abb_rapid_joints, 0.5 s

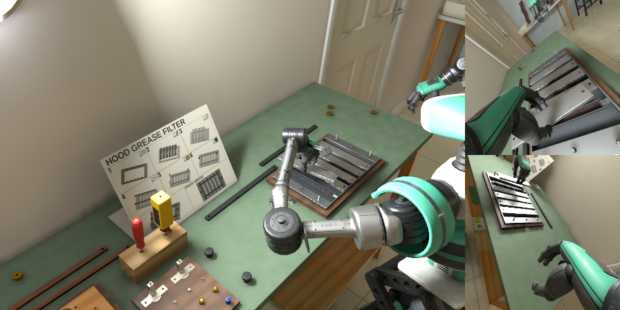R joints 60 88 -34 97 115 -77 -42, 469 -405 152, 0 0 -100, 63 78 0, 40, tips 14 20 124, 24 74 126, 7 75 125, -10 40 66, -21 40 59. L joints 77 60 -60 112 95 -65 -21, 493 133 85, 3 -4 -100, -39 92 -5, 32, tips 15 -23 124, 24 -70 125, 6 -70 125, -11 -43 56, -22 -41 51. Torso joints 196. Base. Camera -284 938 991, 66 -42 -62, -53 -85 1
T_ROB_R: MoveAbsJ [60.1,88.5,-34.4,97.3,115.4,-77.3,-42.0], vmax, fine, tool0;
T_ROB_R: g_MoveTo 40.1;
T_ROB_R: Set_thumb [14.5,19.5,124.4];
T_ROB_R: Set_index [23.7,74.4,125.8];
T_ROB_R: Set_middle [6.7,74.7,125.0];
T_ROB_R: Set_ring [-9.8,40.0,65.9];
T_ROB_R: Set_little [-21.1,39.6,59.0];
T_ROB_L: MoveAbsJ [77.0,60.0,-59.8,111.7,95.4,-65.0,-20.9], vmax, fine, tool0;
T_ROB_L: g_MoveTo 31.9;
T_ROB_L: Set_thumb [14.8,-23.0,124.1];
T_ROB_L: Set_index [23.5,-70.0,125.2];
T_ROB_L: Set_middle [6.1,-69.9,125.4];
T_ROB_L: Set_ring [-10.5,-42.6,56.3];
T_ROB_L: Set_little [-21.8,-41.2,51.1];
Set_torso [195.6];
Set_base [0.0,0.0,0.0];

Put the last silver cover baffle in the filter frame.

T_ROB_R: MoveAbsJ [60.1,88.6,-34.4,97.3,115.5,-77.3,-42.0], vmax, fine, tool0;
T_ROB_R: Set_thumb [14.6,20.0,124.4];
T_ROB_R: Set_index [23.6,74.1,125.8];
T_ROB_R: Set_middle [6.7,74.8,124.9];
T_ROB_R: Set_ring [-9.8,40.0,65.6];
T_ROB_R: Set_little [-21.8,39.6,58.5];
T_ROB_L: MoveAbsJ [74.4,60.5,-60.6,113.3,99.1,-64.7,-29.9], vmax, fine, tool0;
T_ROB_L: g_MoveTo 16.9;
T_ROB_L: Set_thumb [15.9,-32.8,122.4];
T_ROB_L: Set_index [23.6,-65.0,124.4];
T_ROB_L: Set_middle [6.0,-64.9,124.0];
T_ROB_L: Set_ring [-10.3,-42.5,56.2];
T_ROB_L: Set_little [-21.4,-41.2,51.0];
